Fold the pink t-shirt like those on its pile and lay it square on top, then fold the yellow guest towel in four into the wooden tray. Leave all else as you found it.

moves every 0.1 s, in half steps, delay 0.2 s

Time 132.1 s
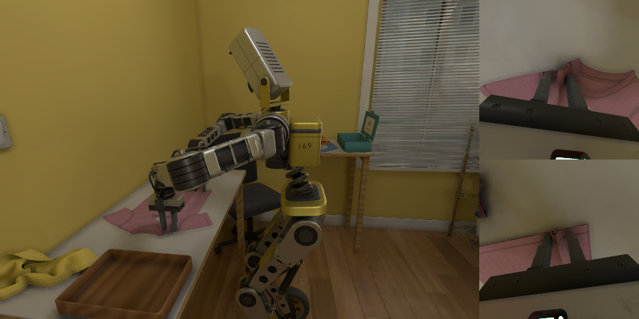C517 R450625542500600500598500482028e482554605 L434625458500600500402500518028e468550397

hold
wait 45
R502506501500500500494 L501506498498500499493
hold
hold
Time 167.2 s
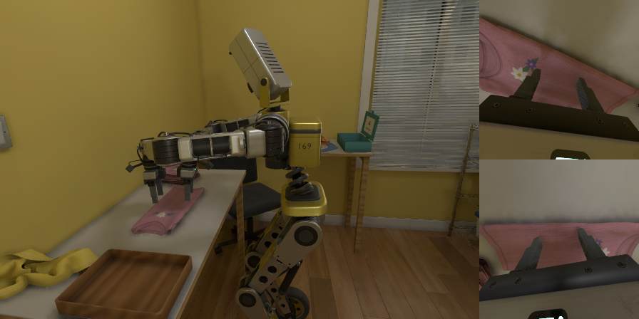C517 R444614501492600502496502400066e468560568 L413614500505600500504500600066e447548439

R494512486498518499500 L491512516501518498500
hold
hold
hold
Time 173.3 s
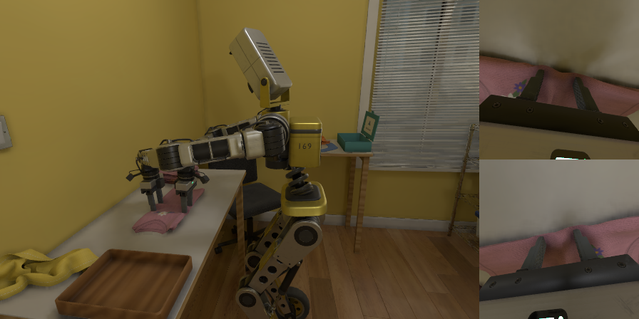C517 R442624497493600501482500402054e469565565 L410624503507600499518500598053e447555446

R500506500500500500497
hold
hold
hold
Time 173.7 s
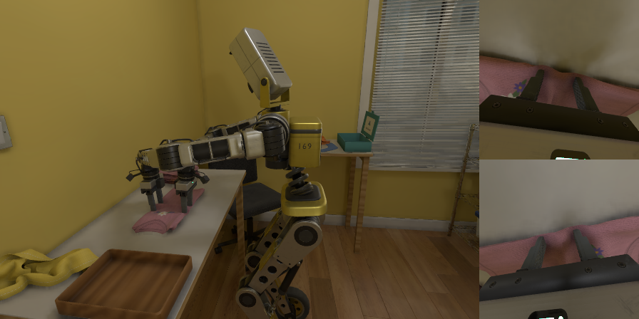C517 R442624497493600501482500402051e469565565 L410624503507600499518500598053e447555446

hold
hold
R500506500501500498503
hold
R499506502500500500497
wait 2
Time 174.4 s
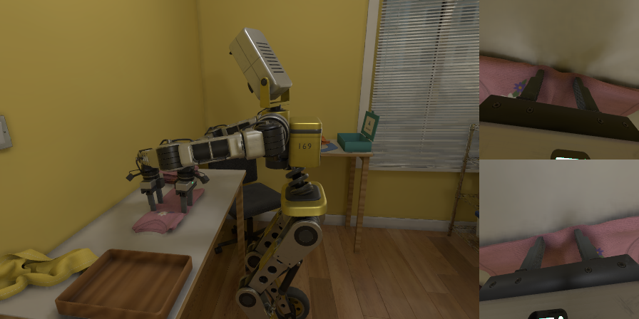C517 R442624497493600501482500402052e469565565 L410624503507600499518500598053e447555446

hold
R502506501501500498496 L500506500500500500493
hold
R500506500500500500497
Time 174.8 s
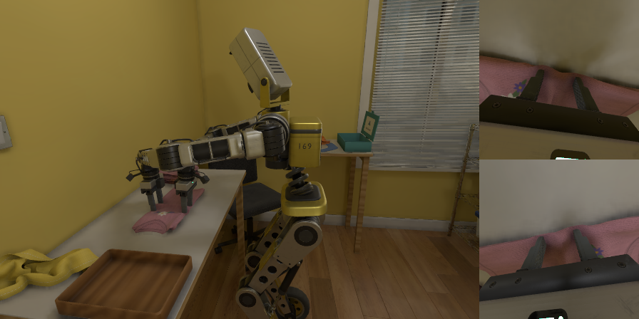C517 R442624497493600501482500402047e469565565 L410624503507600499518500598046e447555446

hold
hold
R499506502501500498496 L501506498501500498494
hold
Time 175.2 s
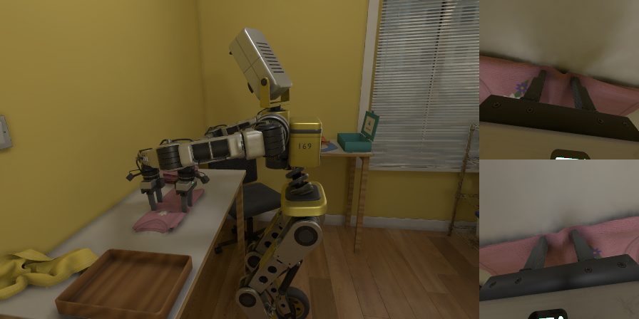C517 R442624497493600501482500402044e469565565 L410624503507600499518500598046e447555446

R499506502500500500497 L500506500500500500497
hold
hold
R500506500501500498496 L500506500500500500496
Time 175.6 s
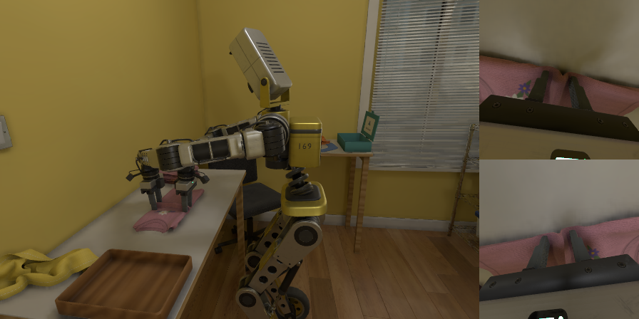C517 R442624497493600501482500402038e469565565 L410624503507600499518500598037e447555446

hold
R502506501500500500497 L501506498500500500497
hold
R499506502
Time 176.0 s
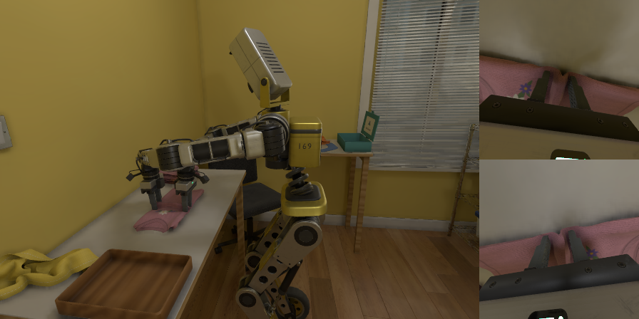C517 R442624497493600501482500402031e469565565 L410624503506600499518500598031e447555446

hold
R499506502501502498496 L501506498501500498496
hold
R502506501500500500497 L500506500498500499497
hold
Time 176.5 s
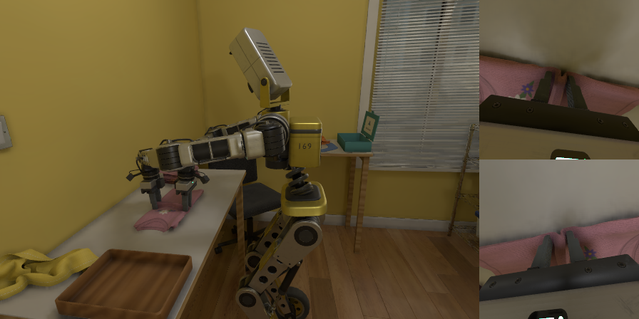C517 R442624497493600501482500402028e469565565 L410624503507600499518500598027e447555446

R500506500501500498495 L500506500500500500496
R500506500501500498500
L501506498501500498497
hold
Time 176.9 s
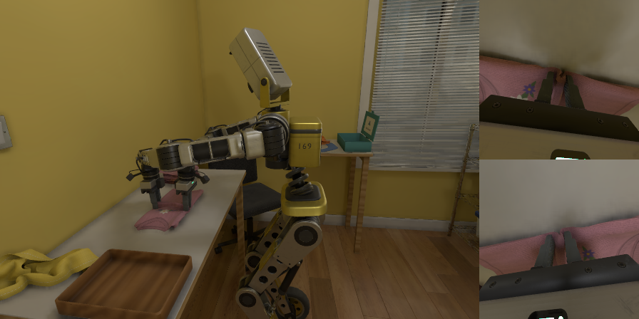C517 R442624497493600501482500402020e469565564 L410624503507600499518500598021e447555446

L501506498500500500500
R499506502500500500494 L500506500500500500495
hold
R499506502500500500497
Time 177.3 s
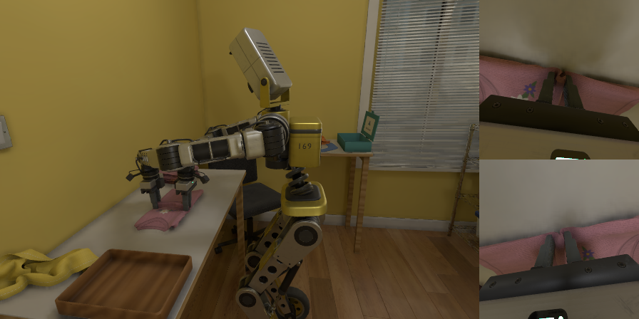C517 R442624497493600501482500402015e469565565 L410624503507600499518500598014e447555446

hold
hold
R500506500501500498496 L501506498500500500495
hold
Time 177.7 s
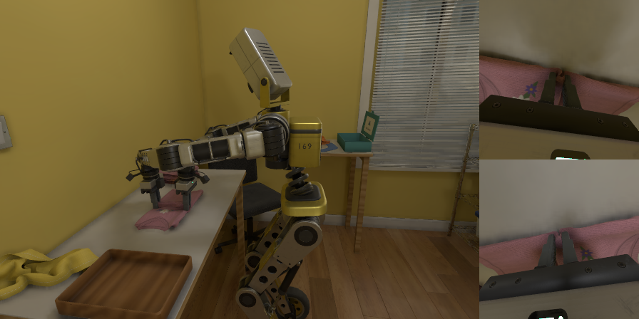C517 R442624497493600501482500402013e469565565 L410624503507600499518500598014e447555446

hold
L501506498500500500495
L501506498500500500495
hold
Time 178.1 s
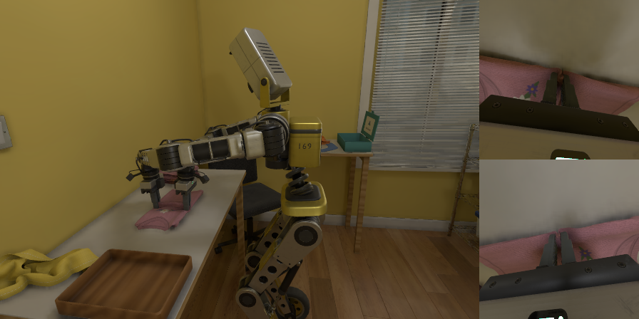C517 R442624497493600501482500402009e469565565 L411624503507600499518500598006e447555446

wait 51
R501500502 L498500499
R501492502 L498492499
R500484500 L501486498
R500478500 L501480498
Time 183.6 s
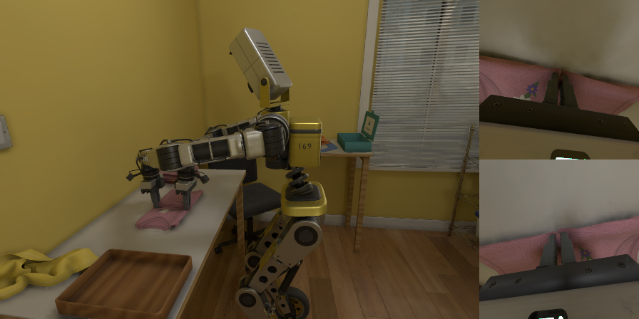C517 R442624497493600501483500402009e469565565 L410624503507600499518500598006e447554446

R500476500 L500476500
R500474500 L499472502
R500470500 L500468500e499480498
R500464500 L500464500e499474496
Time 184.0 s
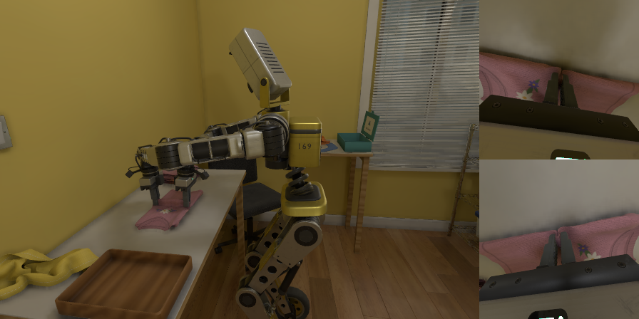C517 R442619497493600501482500402009e468563565 L410619503507600499518500598006e446552445

R500456500 L500458500
R501452502502500501500 L500452500501498498500
R501446502 L502444501502498499500
R502442501502498499500 L502442501
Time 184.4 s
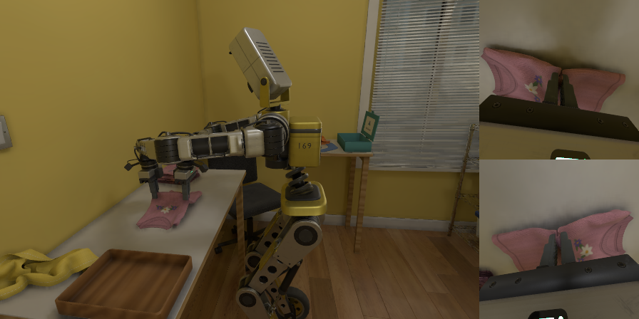C517 R442610497493600501482500402009e467558565 L410611503507600499518500598006e446547444

R504440501 L502440501502498501500
R503440503502498499500 L502440501502498499500
R501442502504498499500e498462499 L502440499502498499500
R501444502e497450497 L502442501502496499500
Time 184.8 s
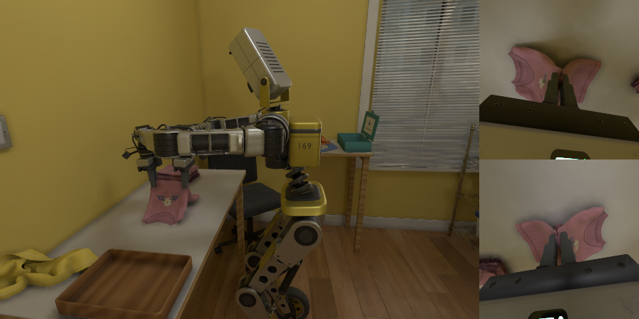C517 R443596498494600503484502401009e466552565 L411596503507600501516498599006e446541442

R503446503502496499500e500444500 L502448501e505470497
R503450505502496499500e501454498 L502452501502498499500
R503456505502498501500e503458503 L502456501502496499500
R503464503502496501500e504458501 L502464501502496499500
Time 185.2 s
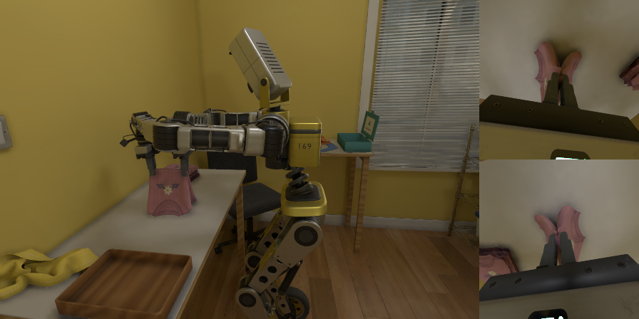C517 R444585498494600505486504401009e466541564 L411586503508600502514496599006e447535442

R502470507504494499500e507460506 L502470501504494501500
R503474511504492499500e506468508 L504472501504492501500
R506476516502488499500e507468512 L504476501502486499500
R506476523502482499500e509470521 L505476504502482499500
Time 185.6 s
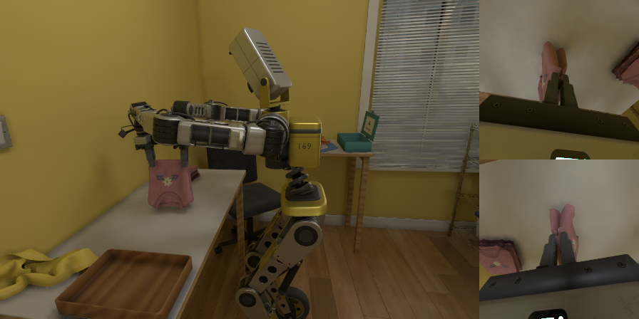C517 R444578500494600507489506401008e467532565 L412578503507600505510494599006e448532441

R506478529504478501500e506484523 L505478504502478499500
R508478531504474501500e506490529 L507478504504474501500
R507478535504472499500e511480534 L509478505504472501500
R506480539504470499500e516470538 L511478505504470501500
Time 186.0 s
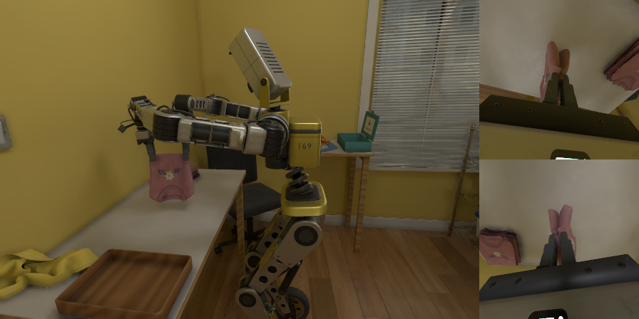C517 R446572506492599508507509401008e469528570 L413572504507599509493492599006e448529440

R505482541504468501500e516480540 L511482505504468499500
R505482541502468501500e513494541 L512484503504466499500
R502484542502466501500e513498541 L515484506502466501500
R502486542504466501500e514498539 L517486507502466501500
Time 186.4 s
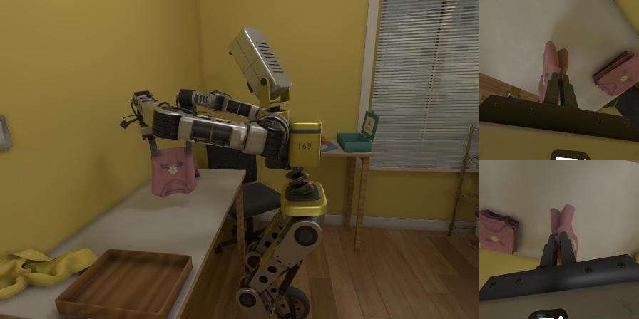C517 R447568515490599508530511405008e472524579 L416568505504599513470489595006e449527437

R501488542504466501500e514500537 L517488507502466501500
R499490539504468501500e520490539 L515490506502466501500
R498494537502470501500e523482536 L516494509502468501500
R498494535502472501500e521490535 L516496509502472501500
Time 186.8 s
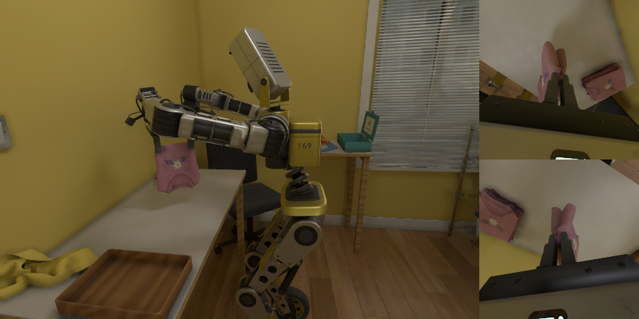C517 R447565523487599507551513415008e475523588 L419565506500599514450487585006e450525435

R499496533502474501500e516502532 L516496509502474501500
R498498530502474501500e515506529 L516496509502474501500
R496498530502474501500 L516498509502474501500
R496498530502476501500 L516498509500474500500
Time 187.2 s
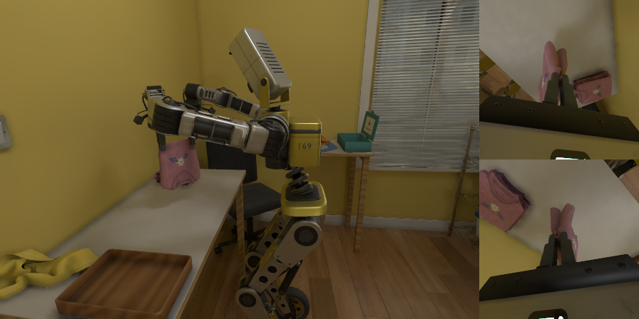C517 R446564531485599506569515429008e479522595 L423564509495599515431486571006e451523434

R496498528500476500500 L518498509499474502500
R496498528500476500500 L518498511499476502500
R494498527501476502500 L518498511502476501500
R494498527501476502500 L518500511502474501500
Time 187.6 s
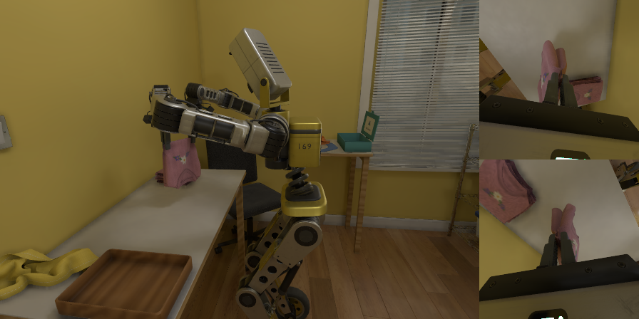C517 R445564537484599503580515442008e482524601 L426564511492599514420485558006e452521435

R495498526500476500500 L519498514500474500500
R495500526500476500500 L519498514500476500500
R493500525502476501500 L519498514500476500500
R493498525501476502500 L518500516501476502500
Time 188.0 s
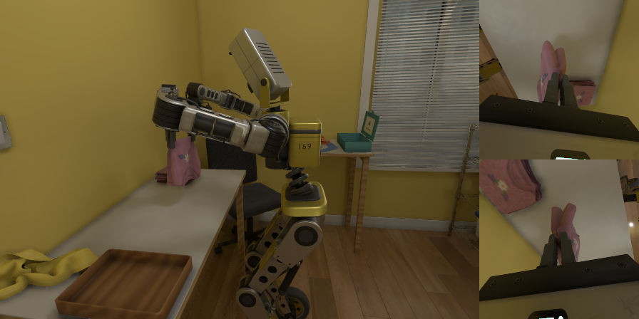C517 R444563544483598500590516460008e485527606 L431563514488599513410484540006e452519437

R493498525499476502500 L518500516501476502500
R493500525500476500500 L518498516500476500500e505480518
R493500523500476500500 L520498516500476500500
R494500521500476500500 L520500518500476500500
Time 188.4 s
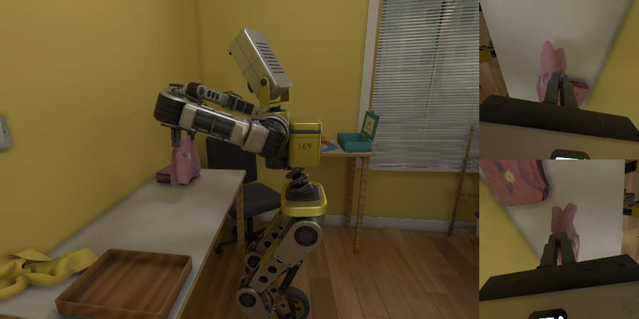C517 R442563549482598497596517477008e488529610 L435563517485598511404483523006e452516440

R493498523500478500500 L520500518500476500500
R491498523499478502500 L518498518500476500500
R492500521499478502500 L517498519500478500500
R495500519502478501500 L517500519500478500500
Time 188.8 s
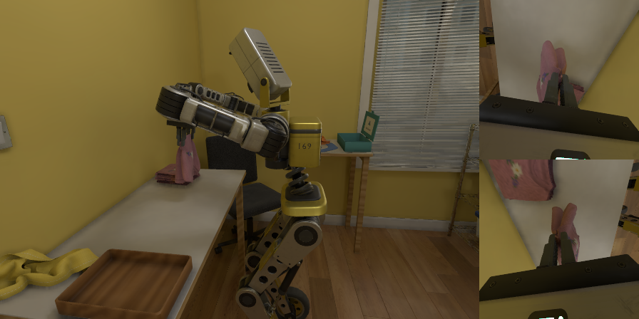C517 R441563553483598494598517492008e491531613 L438563521484598508402483507006e453513445

R497500512502486501500
R499500504500496500500 L503500503500496500500
hold
hold
